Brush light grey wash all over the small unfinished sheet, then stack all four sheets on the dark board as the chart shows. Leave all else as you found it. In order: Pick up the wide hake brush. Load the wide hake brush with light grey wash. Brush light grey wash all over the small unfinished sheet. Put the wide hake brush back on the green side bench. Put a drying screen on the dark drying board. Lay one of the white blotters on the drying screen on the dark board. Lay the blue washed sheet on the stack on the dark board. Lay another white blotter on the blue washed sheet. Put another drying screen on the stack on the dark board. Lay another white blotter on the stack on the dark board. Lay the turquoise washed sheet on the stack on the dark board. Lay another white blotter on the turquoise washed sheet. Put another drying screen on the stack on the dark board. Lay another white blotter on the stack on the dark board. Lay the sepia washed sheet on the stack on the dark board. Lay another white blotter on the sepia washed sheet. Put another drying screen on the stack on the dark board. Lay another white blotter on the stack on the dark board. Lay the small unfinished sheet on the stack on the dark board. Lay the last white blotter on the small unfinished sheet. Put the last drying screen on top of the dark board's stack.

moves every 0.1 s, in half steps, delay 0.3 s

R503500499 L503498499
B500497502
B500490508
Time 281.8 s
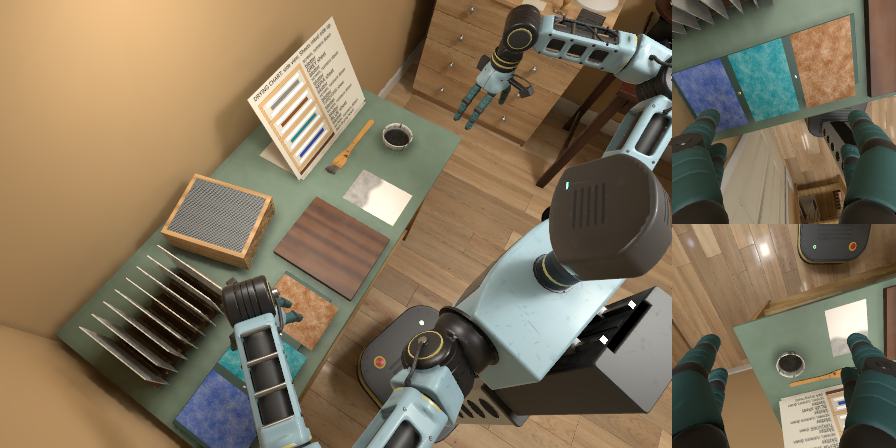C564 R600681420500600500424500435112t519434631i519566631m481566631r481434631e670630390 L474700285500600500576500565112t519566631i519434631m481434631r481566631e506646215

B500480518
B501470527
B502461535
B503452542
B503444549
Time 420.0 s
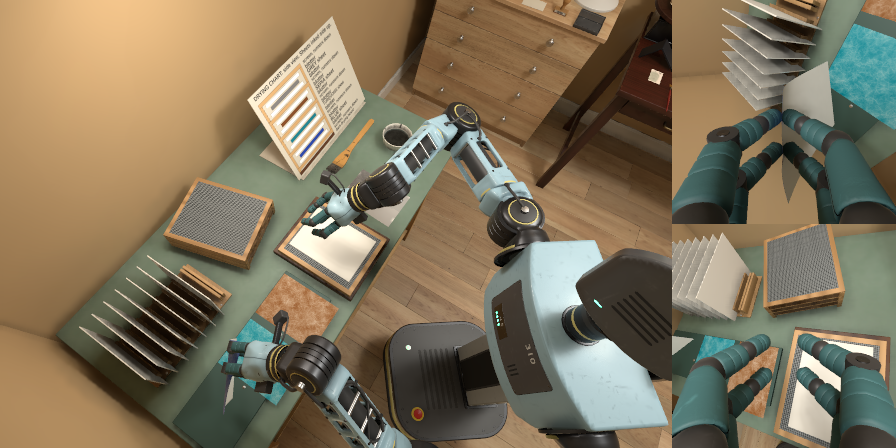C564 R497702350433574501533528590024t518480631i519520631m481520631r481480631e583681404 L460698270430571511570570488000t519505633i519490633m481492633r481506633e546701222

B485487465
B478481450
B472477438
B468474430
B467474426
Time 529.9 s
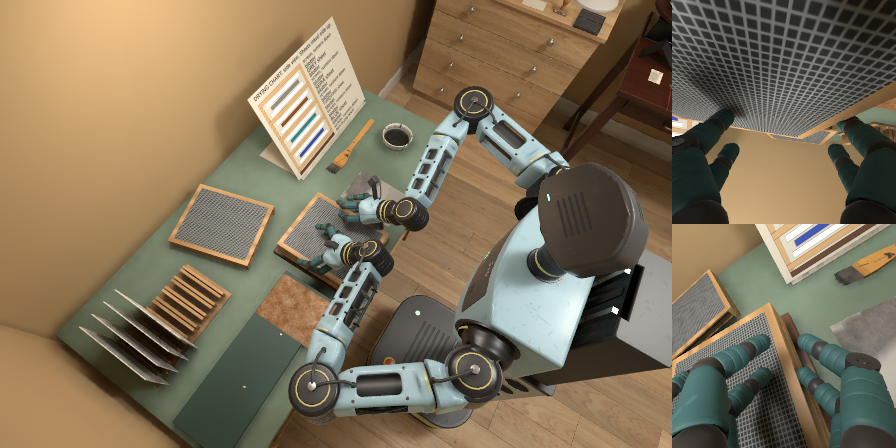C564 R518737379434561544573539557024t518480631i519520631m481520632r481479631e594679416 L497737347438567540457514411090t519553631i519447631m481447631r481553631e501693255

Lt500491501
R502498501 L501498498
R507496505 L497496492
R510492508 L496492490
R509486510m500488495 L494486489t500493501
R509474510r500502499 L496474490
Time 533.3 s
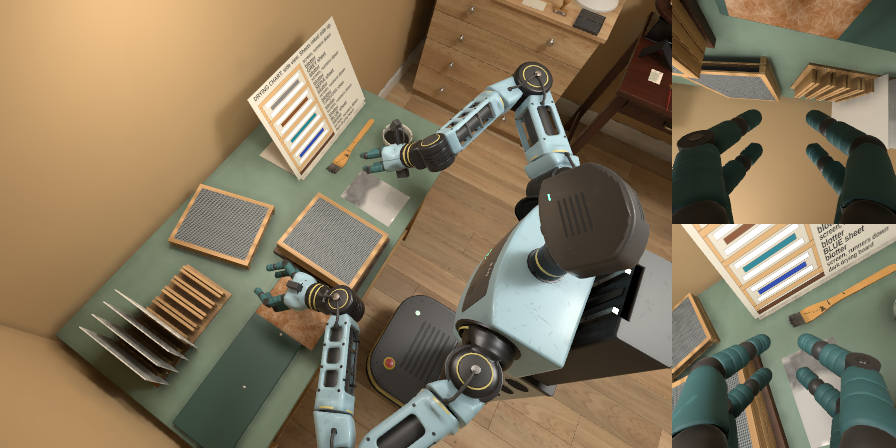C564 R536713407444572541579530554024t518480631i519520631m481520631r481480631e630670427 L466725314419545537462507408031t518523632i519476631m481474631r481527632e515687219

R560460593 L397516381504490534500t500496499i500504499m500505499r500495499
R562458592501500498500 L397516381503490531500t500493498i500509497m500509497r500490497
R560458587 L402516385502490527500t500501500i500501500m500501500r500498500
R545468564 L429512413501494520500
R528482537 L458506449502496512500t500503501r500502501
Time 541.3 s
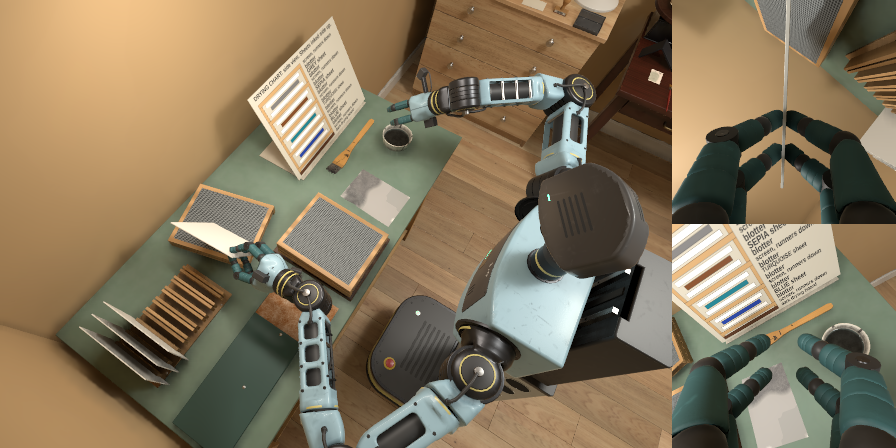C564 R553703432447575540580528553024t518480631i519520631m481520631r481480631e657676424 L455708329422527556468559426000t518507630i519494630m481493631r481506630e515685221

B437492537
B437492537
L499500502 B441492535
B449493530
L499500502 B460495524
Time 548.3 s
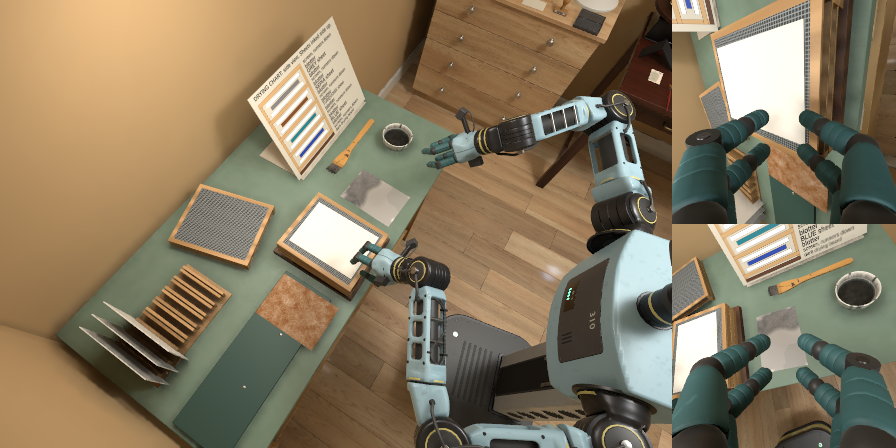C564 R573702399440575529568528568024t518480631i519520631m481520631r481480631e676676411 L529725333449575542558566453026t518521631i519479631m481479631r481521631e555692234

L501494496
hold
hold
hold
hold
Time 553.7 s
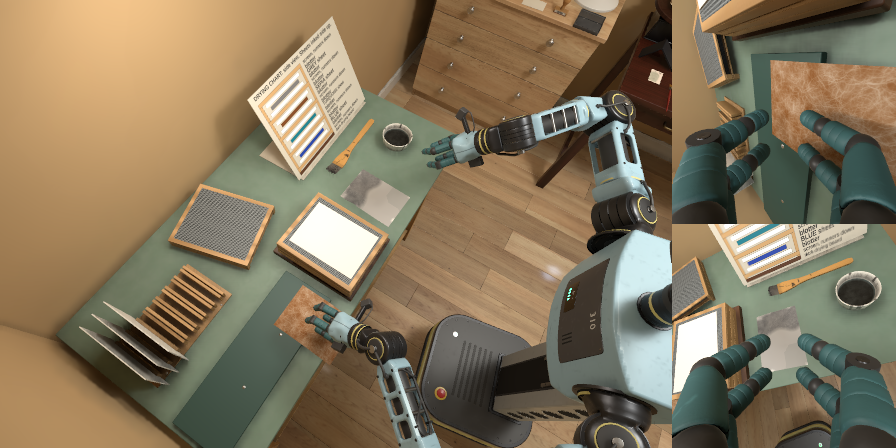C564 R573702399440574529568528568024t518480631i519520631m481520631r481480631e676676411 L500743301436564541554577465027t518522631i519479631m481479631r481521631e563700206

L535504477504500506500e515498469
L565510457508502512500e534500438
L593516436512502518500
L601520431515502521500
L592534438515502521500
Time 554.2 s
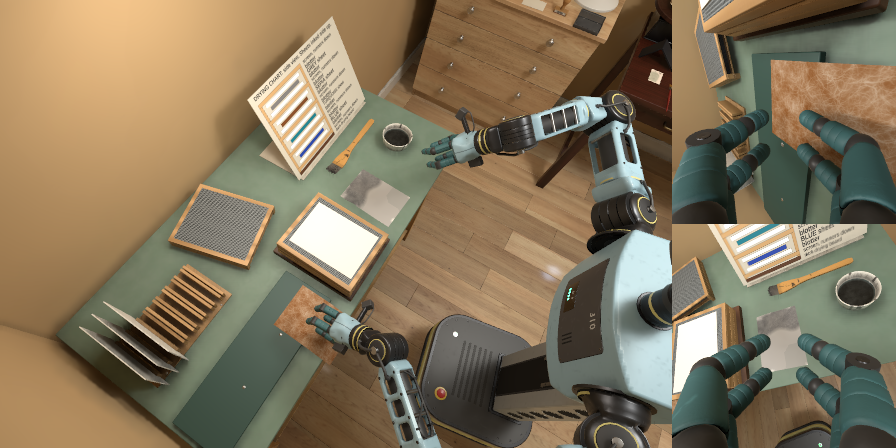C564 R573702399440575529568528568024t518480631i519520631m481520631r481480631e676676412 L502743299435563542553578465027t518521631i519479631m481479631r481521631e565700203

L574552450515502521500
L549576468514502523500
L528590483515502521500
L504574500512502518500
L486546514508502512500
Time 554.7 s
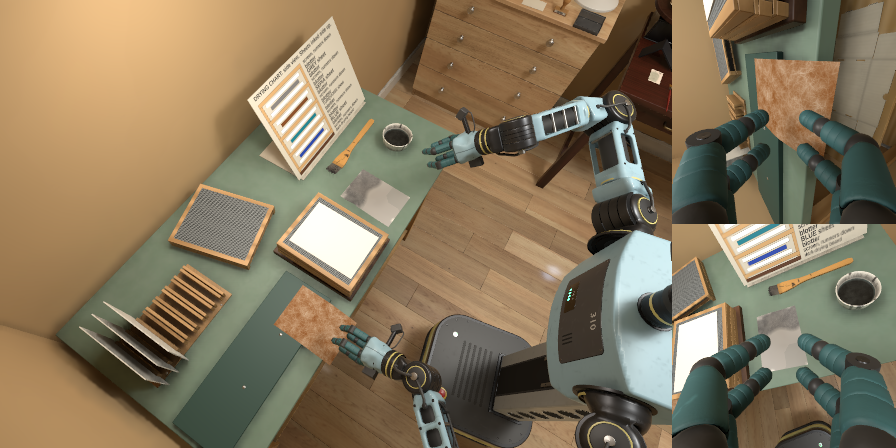C564 R573702399440574529568528568024t518480631i519520631m481520631r481480631e676676412 L518749288428550548542587472027t518521631i519479631m481479631r481521631e576703189

L469520522505500509500e486522529
L464506526504500506500
L471500518
hold
hold
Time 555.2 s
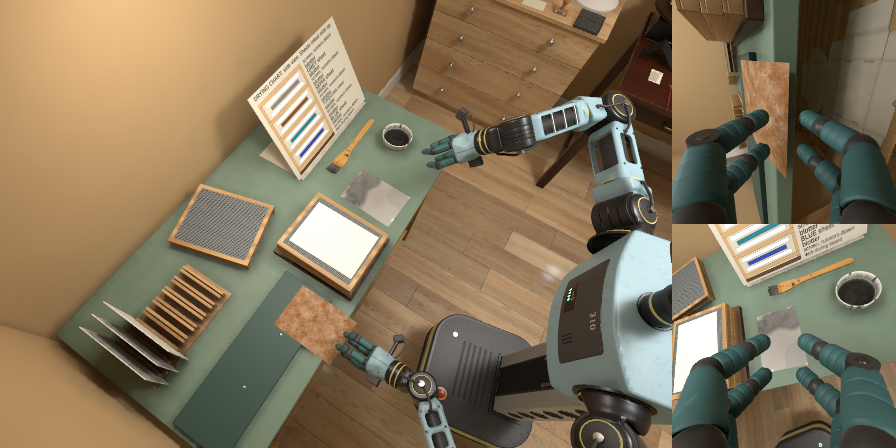C564 R573702399440574529568528568024t518480631i519520631m481520631r481480631e676676412 L517759289424539551533592478027t518521631i519479631m481479631r481521631e576710192

hold
hold
hold
L503488499t500495500i500505500m500504500r500495500
L504476500
L505464498t500495500i500505500r500495500
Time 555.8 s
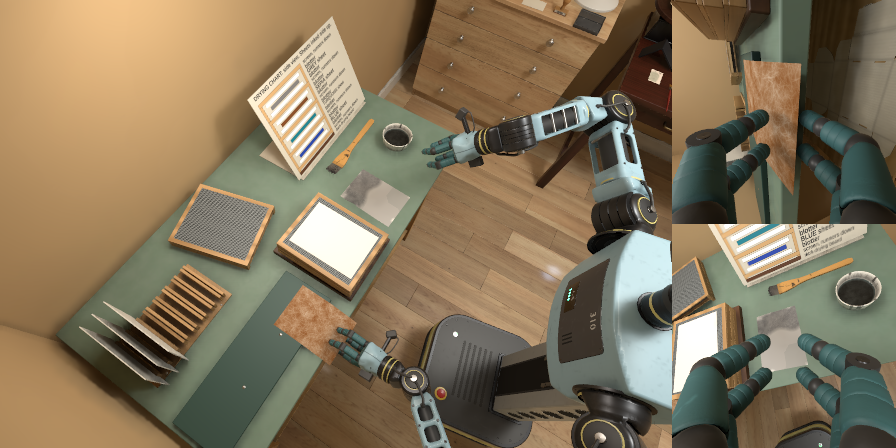C564 R573702399440574529568528568024t518480631i519520631m481520631r481480631e676676412 L514759291423538552532592479027t518521631i519479631m481479631r481521631e575710194

L505462498t500495500i500505500m500504501r500495500
L503464497t500495500i500505500m500504501r500495500
L503470497t500495500i500505500m500504500r500495500
L501474498498500499500t500495500i500505500m500506500r500495500
L500478500497500497500t500495500i500505500m500506500r500495500
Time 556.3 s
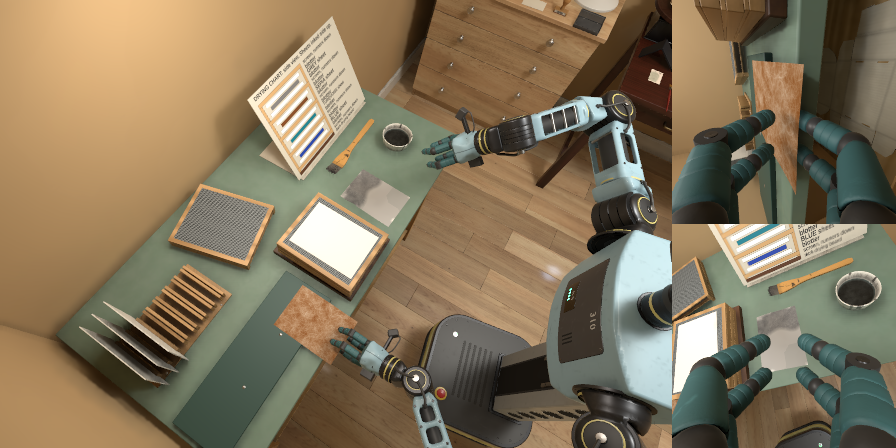C564 R573702399440574529568528568024t518480631i519520631m481520631r481480631e676676412 L514754291423538552532592479011t518513631i519486631m481484631r481514631e575708192

L497476501496500494500t500494500i500505500m500505500r500495500
L495470502495500491500t500494500i500505500m500506500r500494500
L489450506492500488500t500494500i500505500m500506500r500494500
L483432510490500483500t500494499i500507499m500506499r500494499
L476412516485500479500i500508499m500508499r500493499
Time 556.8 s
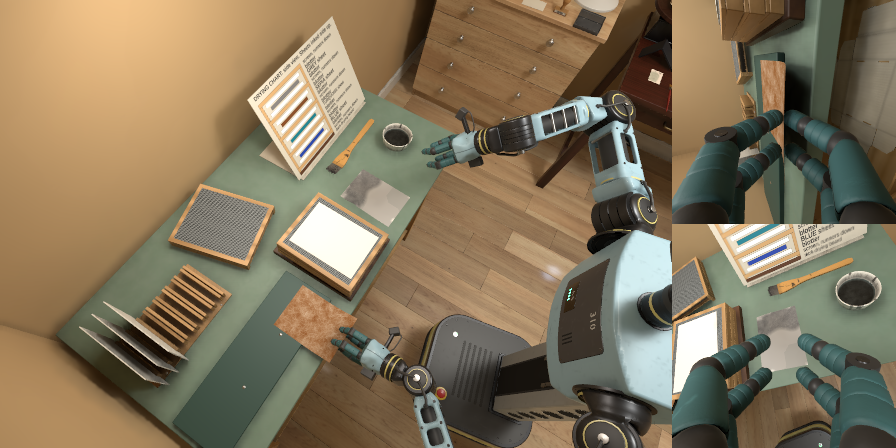C564 R573702399440574529568528568024t518480631i519520631m481520631r481480631e676676412 L514749291424541551534591477000t518506632i519491632m481491631r481507631e574706192

L472398521484500476500i500506498m500505498r500495498
L468388526484500476500t500493497i500507497m500507497r500493497e456444538
L463384528484500476500e454440544
L457378532486502477500
L452376533486502477500
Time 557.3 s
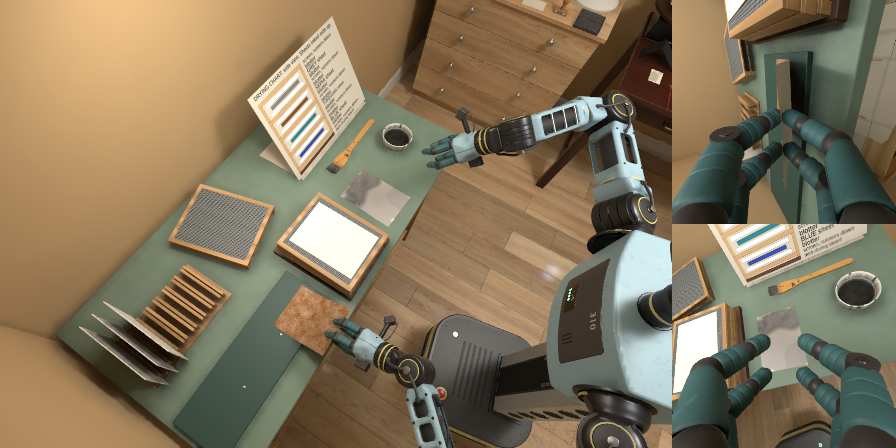C564 R573702399440574530568528568024t518480631i519520631m481520631r481480631e676676412 L509734294430554546545584470000t518505633i519491633m481492633r481506633e569698195

L452374534487502480500
L456380534489502480500
L470410527
L483446515495500491500
hold
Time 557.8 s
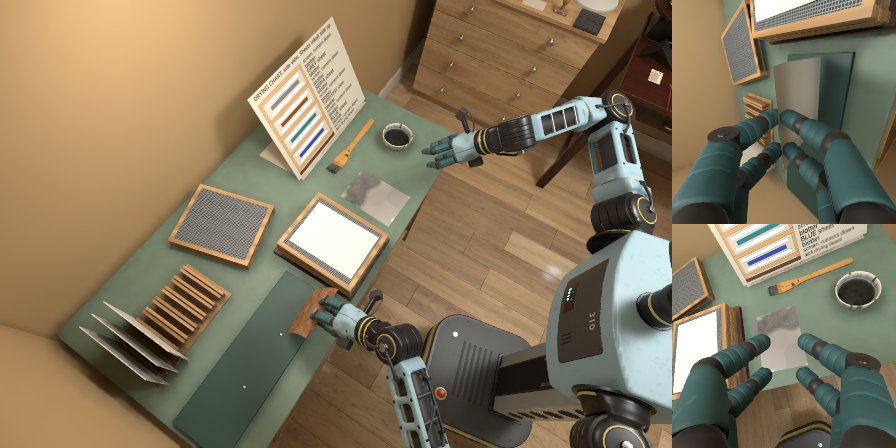C564 R573702399440574530568528568024t518480631i519520631m481520631r481480631e676676412 L500712300439568541556573462000t518504632i519490633m481492633r481506633e560687207

hold
L501496498
hold
hold
hold
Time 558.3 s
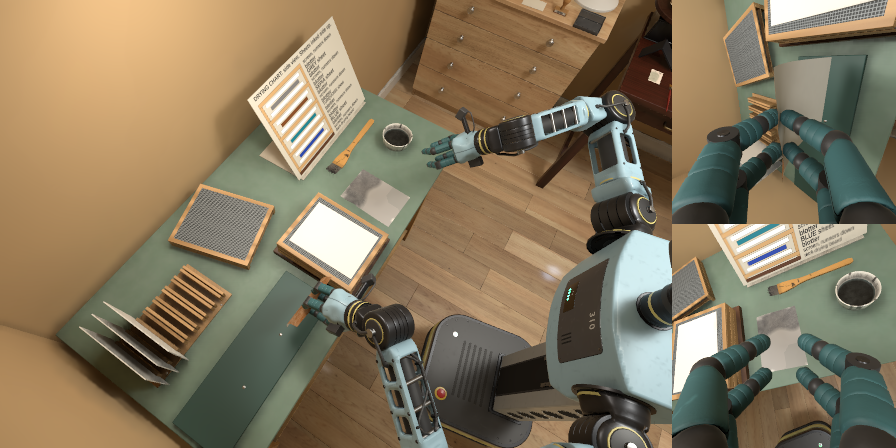C564 R573702399440574529568528568024t518480631i519520631m481520631r481480631e676676412 L498705302442571539559570460000t518504632i519490633m481492633r481506633e558684212

hold
L503454510502494501500
L505412526502490501500
L515392560500484500500e481446579
L526404586500482500500e481440607
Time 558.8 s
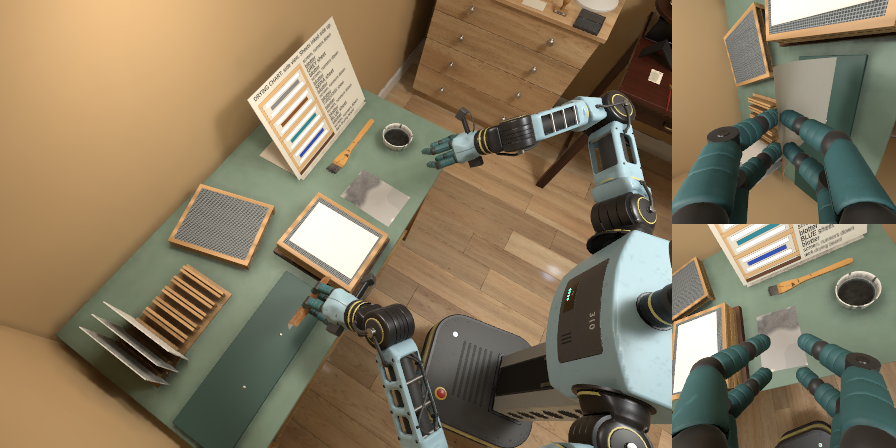C564 R573702399440574529568528568024t518480631i519520631m481520631r481480631e676676412 L498704302441571539559570460000t518504632i519490633m481492633r481506633e558684212

L526436580499484502500
hold
hold
hold
L501498496
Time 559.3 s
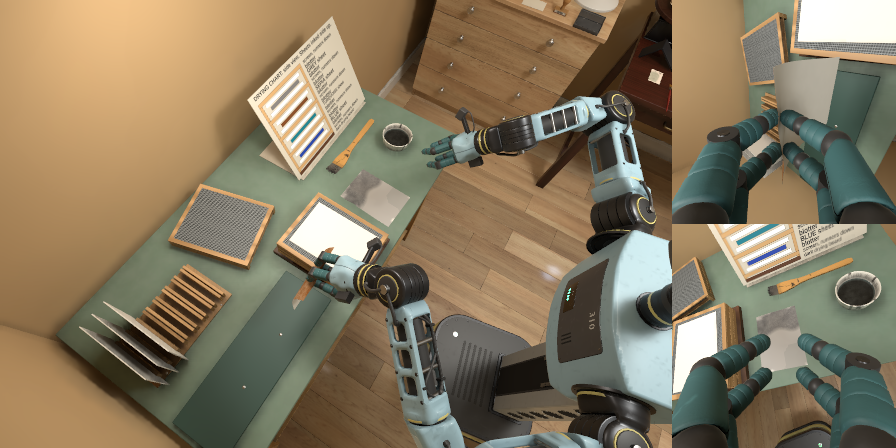C564 R573702400440575529568528568024t518480631i519520631m481520631r481480631e676676412 L501689315438571533563570466000t518504632i519490633m481492633r481506633e555675227

hold
hold
L503498499
B505505492
B514514476
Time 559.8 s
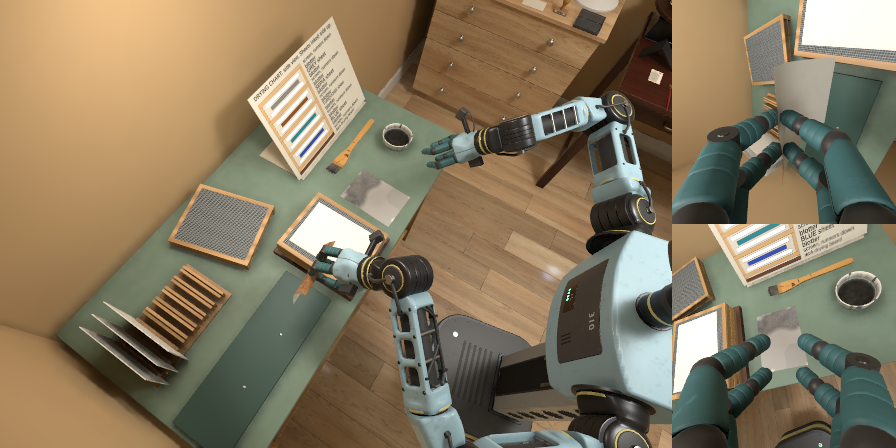C564 R573702399440574529568528568024t518480631i519520631m481520631r481480631e676676411 L501688315437571533562571467000t518504632i519490633m481492633r481506633e555674228

B525525457
L491506494501500498500 B533532445
B536534442
B532530448
B522522462
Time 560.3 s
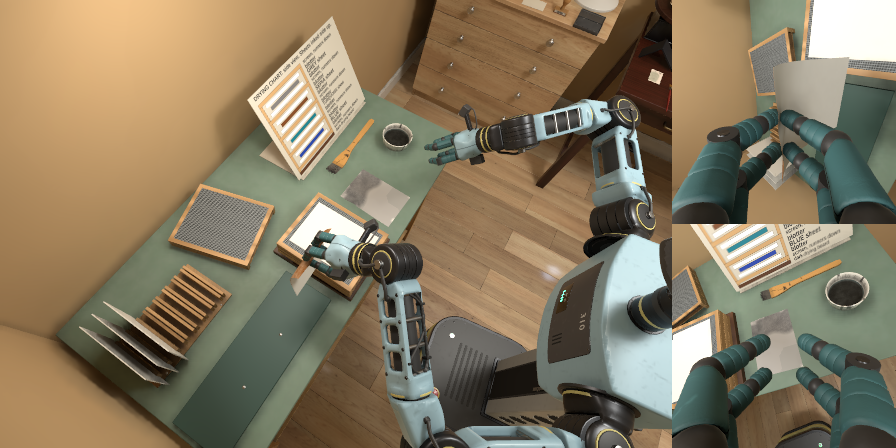C564 R575702403443574535575528560024t518480631i519520631m481520631r481480631e677676405 L494688327441571539559571461000t518504632i519490633m481492633r481506633e539675234

L513492501 B510510482
hold
hold
hold
hold
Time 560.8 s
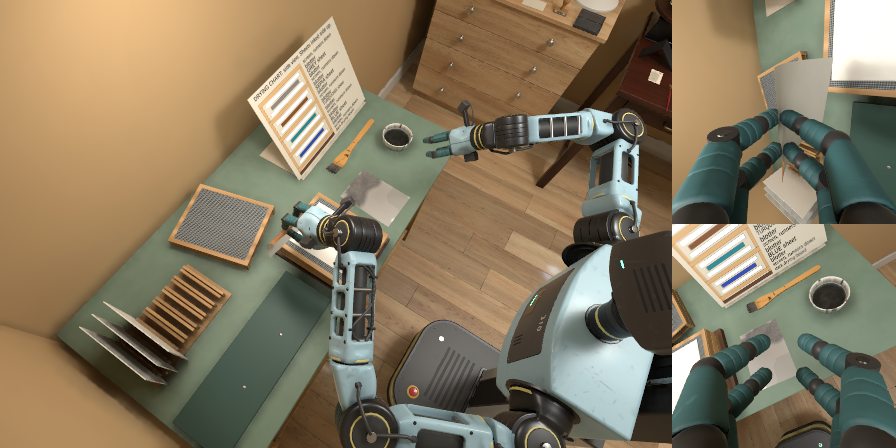C564 R576702407448574542581528552024t518480631i519520631m481520631r481480631e679676397 L487688340446571545554571455000t518504632i519490633m481492633r481506633e522674243

hold
hold
hold
hold
hold
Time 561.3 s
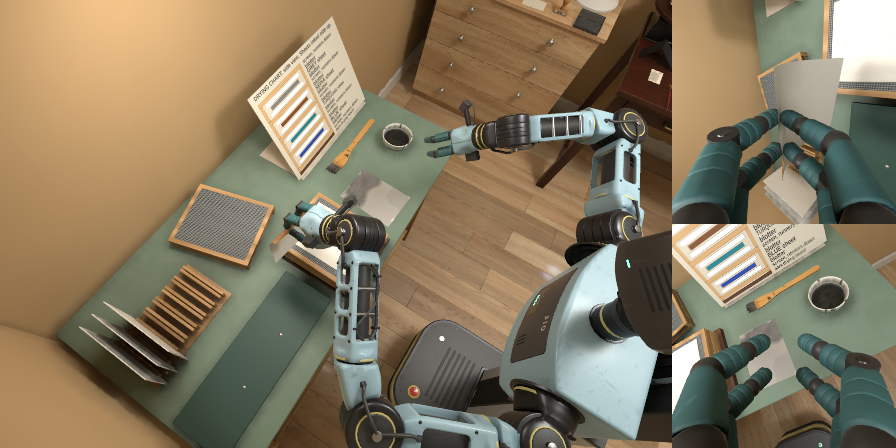C564 R576702407448575541581528552024t518480631i519520631m481520631r481480631e679676398 L487688340446571545554571454000t518504632i519490633m481492633r481506633e522674243

hold
hold
hold
hold
hold
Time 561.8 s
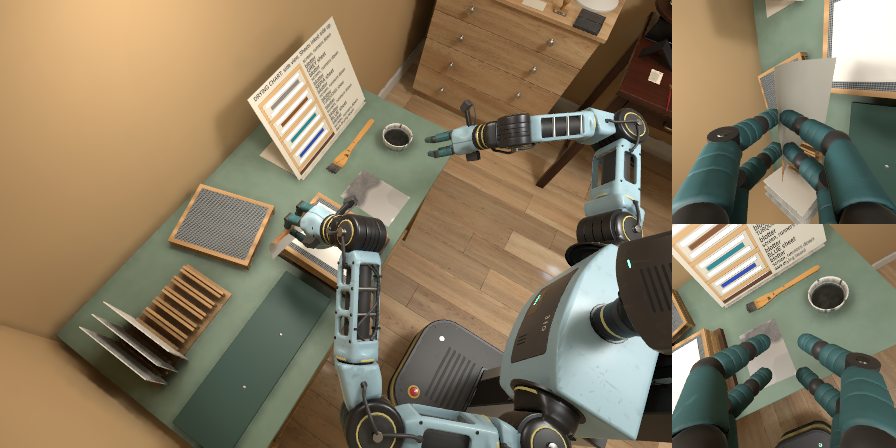C564 R576702407448575541581528552024t518480631i519520631m481520631r481480631e679676398 L487688340446571545554571455000t518504632i519490633m481492633r481506633e522674243

hold
hold
L517502526500496500500
L533508557500492500500
L549514582500488500500
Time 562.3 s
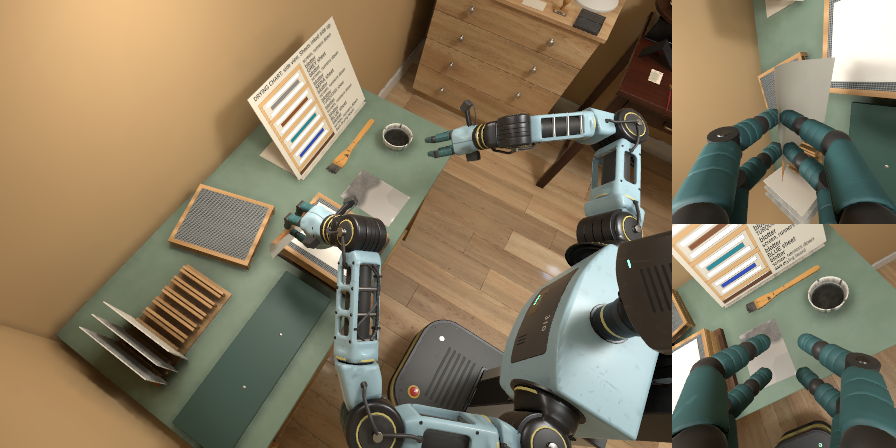C564 R576702407448574541581528552024t518480631i519520631m481520631r481480631e679676398 L488688340446571545554571455000t518504632i519490633m481492633r481506633e522674243

L556520596502486501500
L557524599502486501500
L554526591502488501500
L540520566502490501500
hold
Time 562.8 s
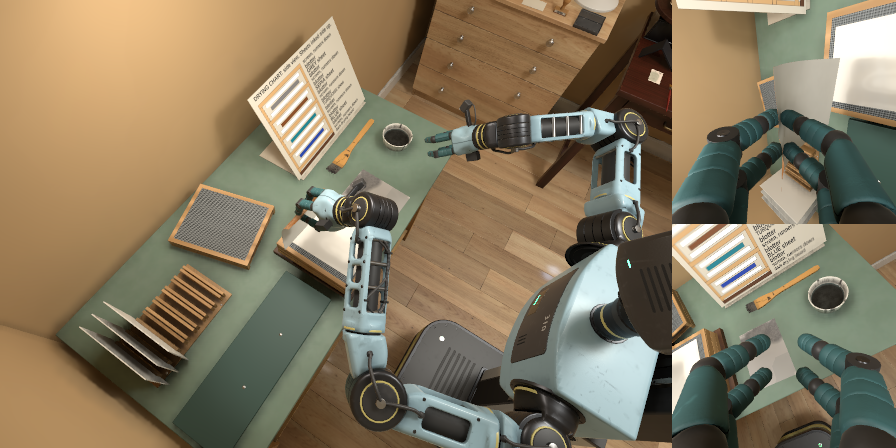C564 R576702407448575541581528552024t518480631i519520631m481520631r481480631e679676398 L495691354443571541558570458000t518504632i519490633m481492633r481506633e526674258

hold
hold
hold
hold
hold
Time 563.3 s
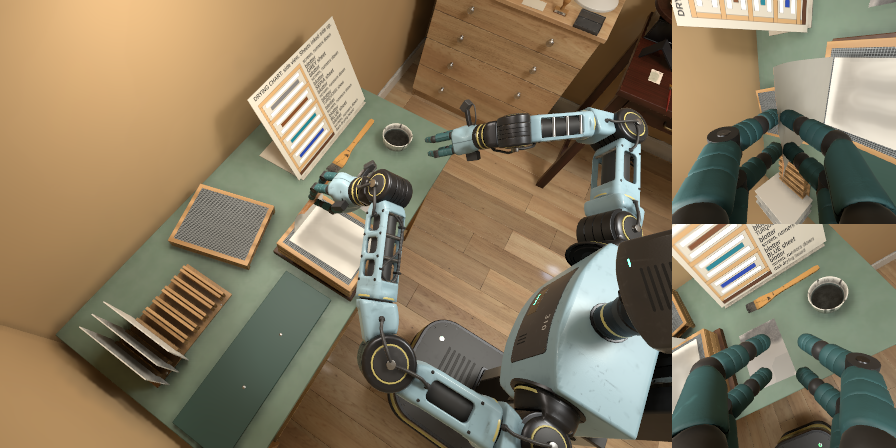C564 R576702407448574541581528552024t518480631i519520631m481520631r481480631e679676398 L500694363441571539559571461000t518504632i519490633m481492633r481506633e530674267

hold
hold
hold
hold
L516524487500502500500e493508491
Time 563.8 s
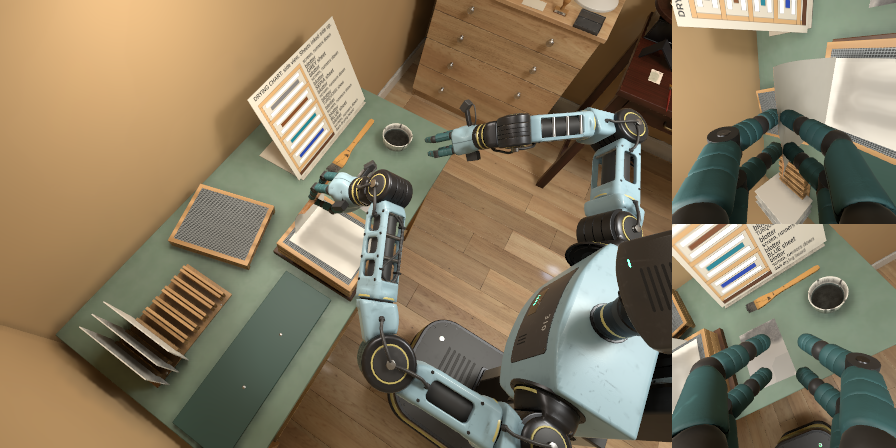C564 R576702407448574541581528552024t518480631i519520631m481520631r481480631e679676398 L500694363441571539559571461000t518504632i519490633m481492633r481506633e530674267

L533548477e487516480
L552566463
L564568455
L570570450
L574572450500500500500
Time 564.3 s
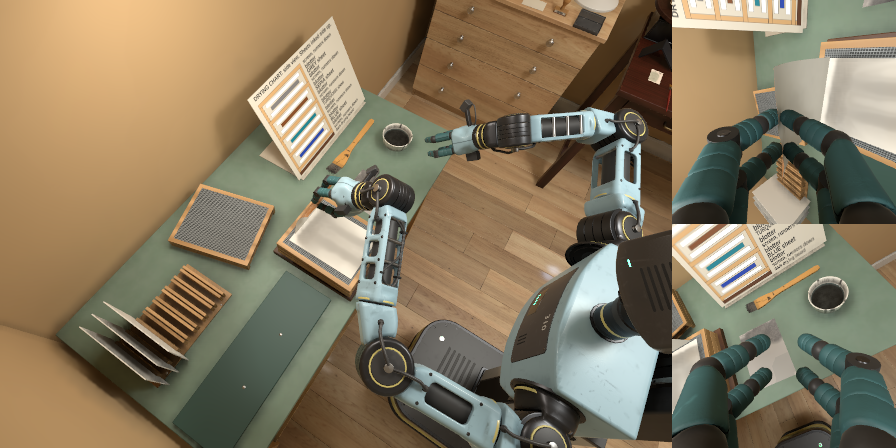C564 R576702407448575541581528552024t518480631i519520631m481520631r481480631e679676398 L503699361441570540559571461000t518504632i519490633m481492633r481506633e528676264

L569578452501500503500
L566586455502500505500e492538477
L558590459505500509500e494540478
L549592464505500509500e496538483
L542588470505500509500
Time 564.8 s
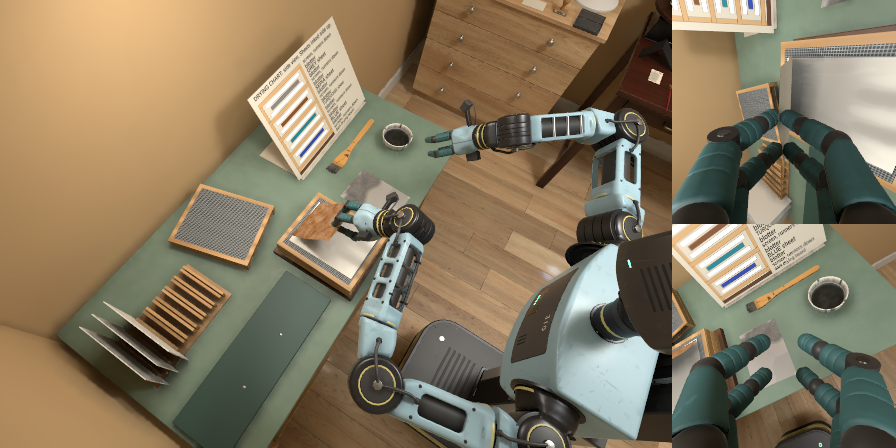C564 R576702407448574541581528552024t518480631i519520631m481520631r481480631e679676398 L516713352440569540557572461000t518504632i519490633m481492633r481506633e525683258

L536584474506500507500
L531576478506500507500
L525568482506500507500
L516546487
hold
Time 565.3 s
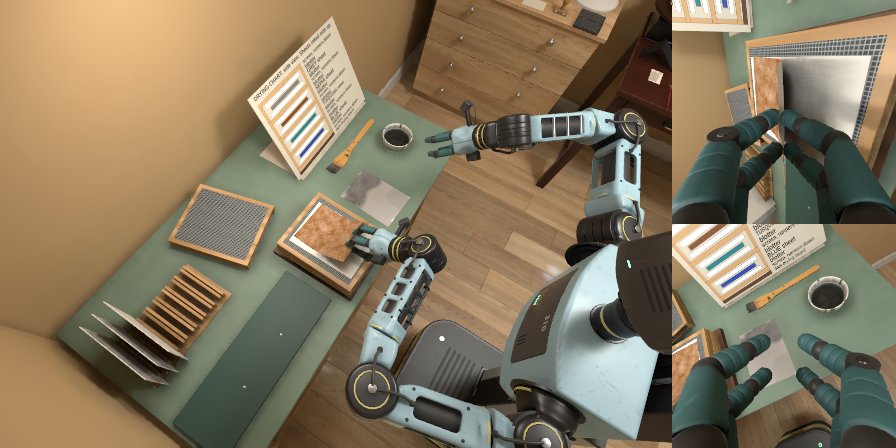C564 R576702407448575541581528552024t518480631i519520631m481520631r481480631e679676398 L524730347436564543553577464000t518504632i519490633m481492633r481506633e525691255

L504510495
hold
hold
hold
hold
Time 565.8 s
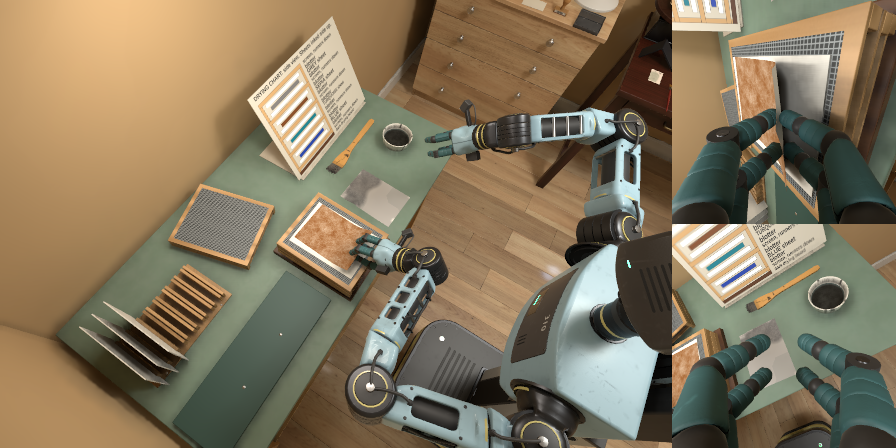C564 R576702407448574541581528552024t518480631i519520631m481520631r481480631e679676398 L526736345435562544551579466000t518503632i519489634m481492632r481507633e525694255

hold
hold
L499498497
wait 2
L496494499t500498499i500508497m500505498r500495498
L494492500498500499500t500506499i500501497m500498498r500503498
L492488503497500497500t500515500i500493498m500490499r500511499
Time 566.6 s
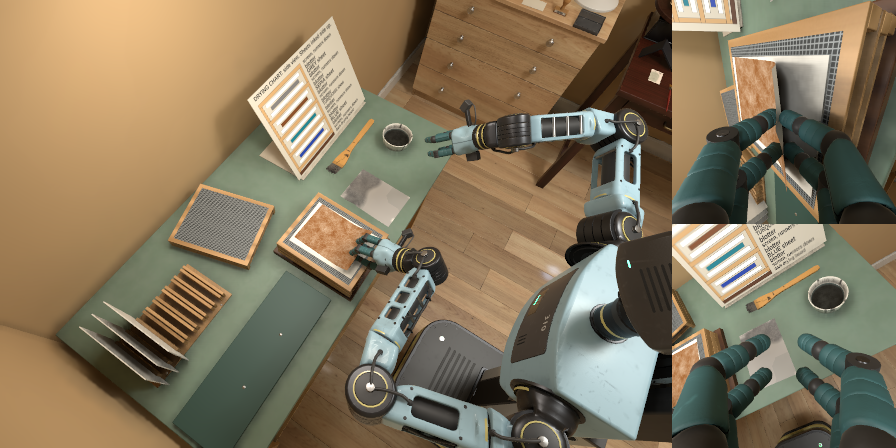C564 R576702407448574541581528552024t518480631i519520631m481520631r481480631e679676398 L526736346435562544551579466000t518503632i519489634m481492632r481507633e525694255

L492486503t500516499i500490498m500487499r500514498
L501486498498500495500i500490499r500511499
L510490491498500495500
L523492481496500494500
L534488475496500494500i500499500e497488497
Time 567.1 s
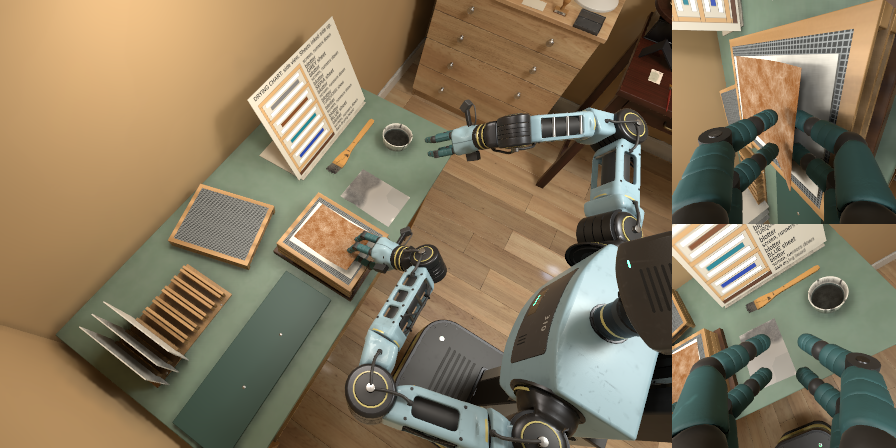C564 R576702407448574541581528552024t518480631i519520631m481520631r481480631e679676398 L525734346436563543552577465019t518518631i519483631m481483631r481517631e525693255

L536468474
L534444475
L528422479
L525414482
L516430487
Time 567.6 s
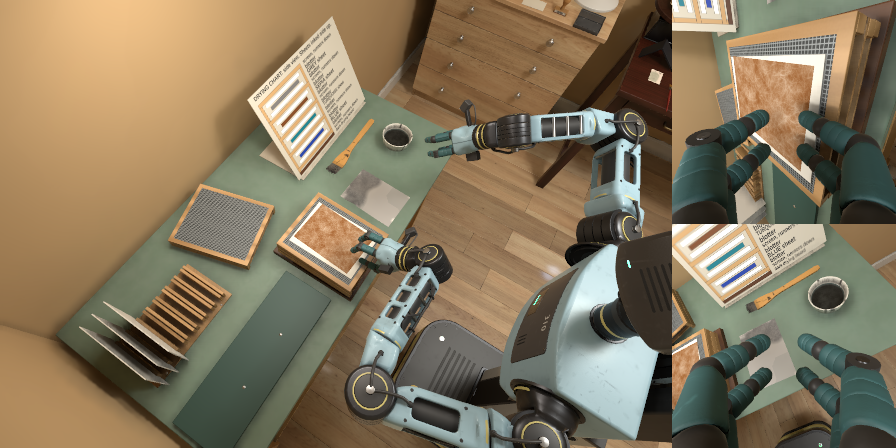C564 R576702407448574541581528552024t518480631i519520631m481520631r481480631e679676398 L530731343438566542555575463025t518521631i519479631m481479631r481521631e524691254

L510456491
hold
hold
hold
hold
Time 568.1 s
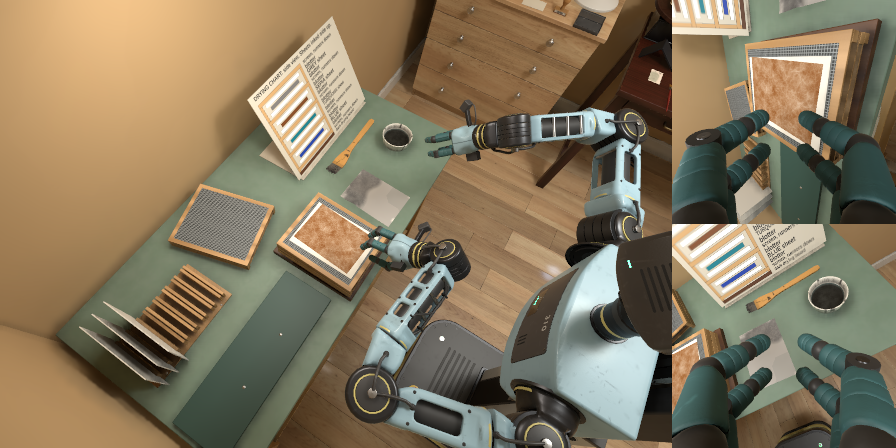C564 R576702407448574541581528552024t518480631i519520631m481520631r481480631e679676398 L533719341438567542555574463026t518521631i519479631m481479631r481521631e524686255

L465502475490504509500t500496500i500505500m500505500r500496500
L431508453477508519500e486484445
L398512431467512528500t500496500r500496500e481476419
L388514420464514531500t500499500i500502499m500503499
L385512417463514533500t500501500i500501500m500501500r500501500
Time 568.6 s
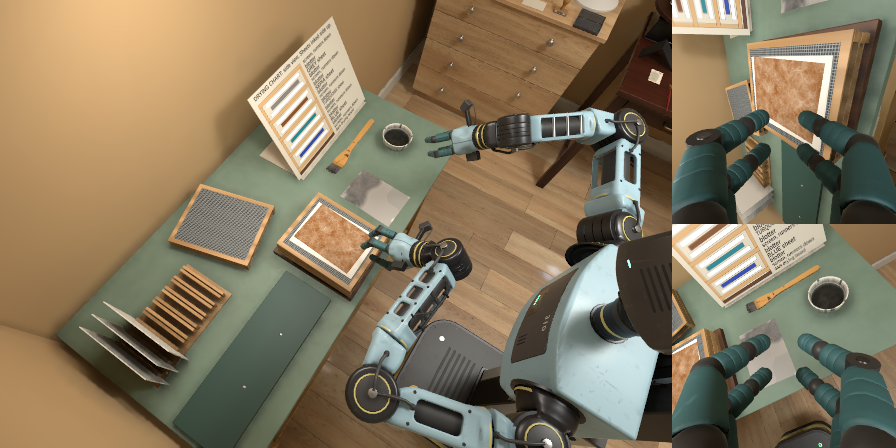C564 R576702407448574541581528552024t518480631i519520631m481520631r481480631e679676398 L531718339437566541554575461021t518519631i519481631m481481631r481519631e523686252

L382512418462514534500t500499500i500502500m500502500r500498500
L382512418461514534500i500502500m500502500
L382514418461514534500e503488417
L382512418461514534500i500499500m500499500r500500501e506488421
L383514416463514533500r500501500e511490420
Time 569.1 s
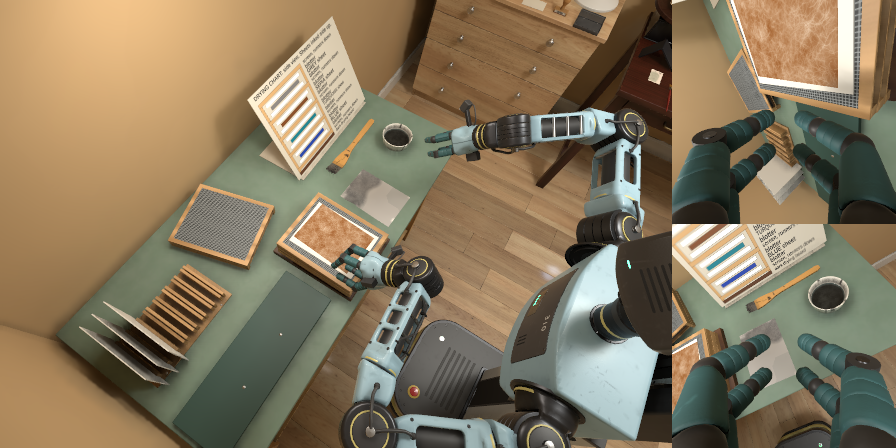C564 R576702407448574541581528552024t518480631i519520631m481520631r481480631e679676398 L510721325427561532534572439016t518516631i519485631m481485631r481516631e521682235

L385512417463514533500e513496425
L385514417463514533500e515498431
L384514419462514534500
L382514418462514534500
L382516418461514534500
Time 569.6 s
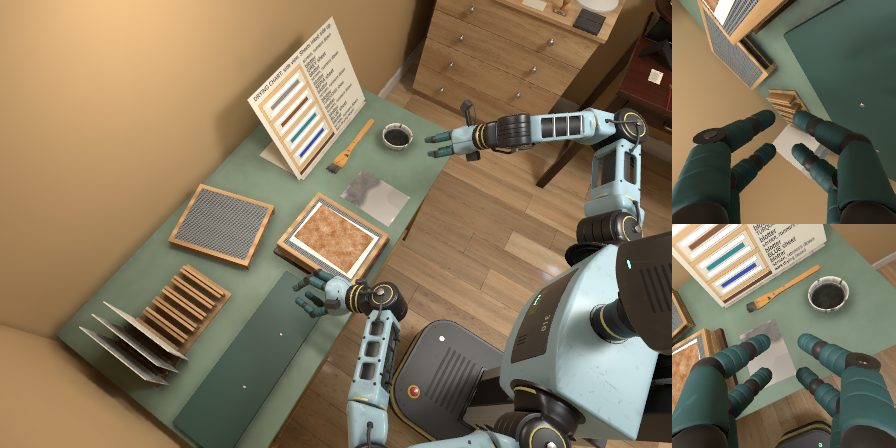C564 R576702407448574541581528552024t518480631i519520631m481520631r481480631e679676398 L487724310418551526512559420015t518515631i519484631m481484631r481516631e523681220

L383514416461514534500
L385514417461514534500
L385514417462516534500e513506467
L384514419462516534500
L382514418463516533500
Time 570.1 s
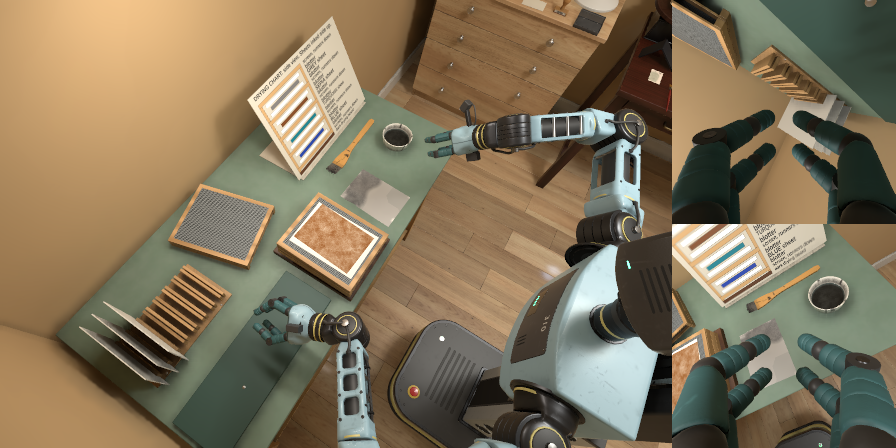C564 R576702407448574541581528552024t518480631i519520631m481520631r481480631e679676398 L464726295410538522493538408015t518515631i519484631m481484631r481516631e526682210

L384516419463514533500
L390514421464514531500
L421512440473510524500
L454506464
hold
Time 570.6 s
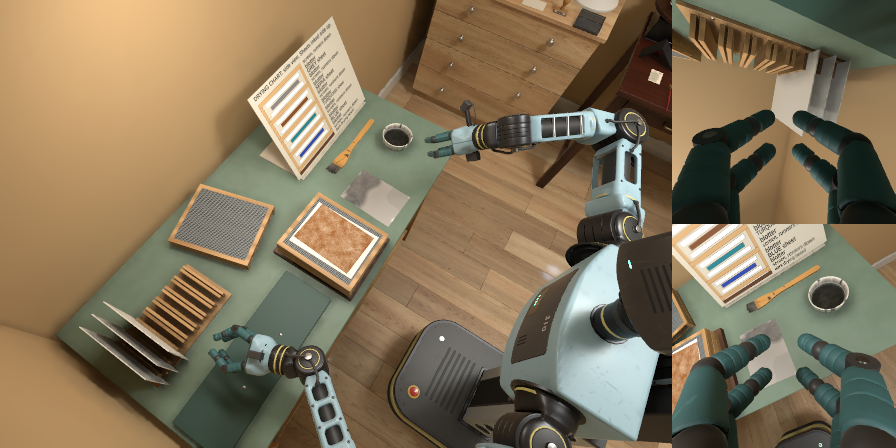C564 R576702407448574541581528552024t518480631i519520631m481520631r481480631e679676398 L441729280406523524478511403015t518515631i519484631m481484631r481516631e528684206

hold
hold
hold
hold
hold
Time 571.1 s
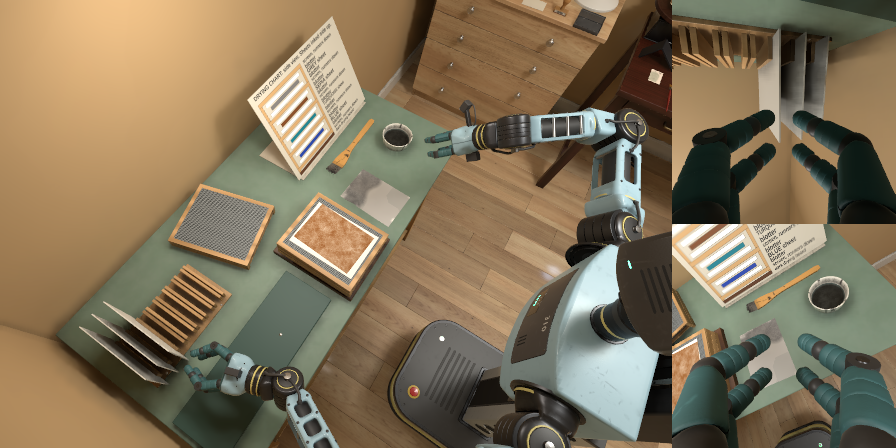C564 R576702407448574541581528552024t518480631i519520631m481520631r481480631e679676398 L433730274405518525474500403015t518515631i519484631m481484631r481516631e528686206

L504498501
hold
hold
hold
hold
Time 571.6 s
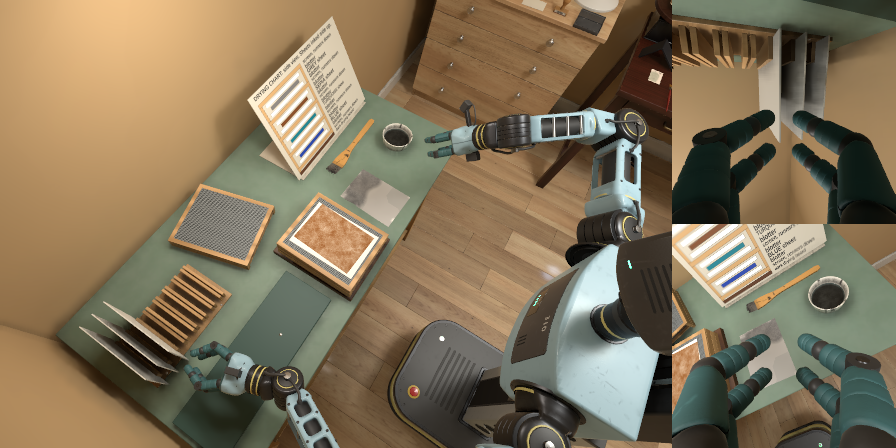C564 R576702407448574541581528552024t518480631i519520631m481520631r481480631e679676398 L433730274405518525474500403015t518515631i519484631m481484631r481516631e528686206

L474504507501500507500
L446508515503500514500e476518559
L430512524504500517500e473524578
L430512530503500514500
L438508531
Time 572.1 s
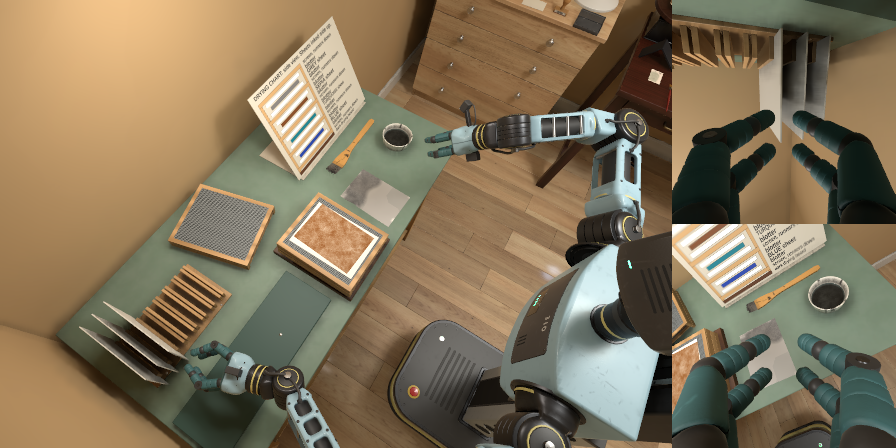C564 R576702407448574541581528552024t518480631i519520631m481520631r481480631e679676398 L431730274405516525474500403015t518515631i519484631m481484631r481516631e527687209

L447504530
L465500523
L481500514
L493498506
hold
